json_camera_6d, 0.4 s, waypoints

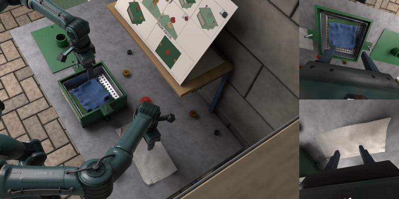R -15 151 1211, -6 53 85, 50 75 -43, 60. L -246 -119 1244, -5 54 84, -54 -72 43, 79. Base. Camera 1173, 6 -53 -84
{"right": {"position": [-0.015, 0.151, 1.211], "rotation": [0.864, -0.399, 0.306, 0.499, 0.751, -0.432], "gripper": 0.060}, "left": {"position": [-0.246, -0.119, 1.244], "rotation": [-0.840, 0.433, -0.327, -0.540, -0.725, 0.428], "gripper": 0.079}, "base": [0.000, 0.000, 0.000]}

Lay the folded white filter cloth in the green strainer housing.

{"right": {"position": [-0.016, 0.163, 1.230], "rotation": [0.860, -0.405, 0.310, 0.507, 0.748, -0.429], "gripper": 0.060}, "left": {"position": [-0.324, -0.234, 1.312], "rotation": [-0.850, 0.421, -0.317, -0.525, -0.736, 0.427], "gripper": 0.079}, "base": [0.000, 0.000, 0.000]}
